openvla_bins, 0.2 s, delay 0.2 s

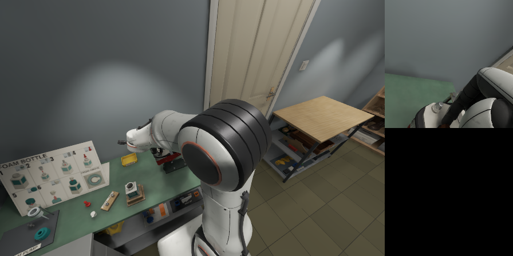R -186 142 794, 3 73 68, 22 -67 71, 1, tips 21 50 176, 23 81 178, 9 63 90, -14 59 80, -31 59 72. Base. Camera 835, 0 -76 -65

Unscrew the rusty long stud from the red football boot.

128 125 125 129 128 128 3 127 122 130 127 134 130 128 127 129 128 128 128 128 128 128 128 128 128
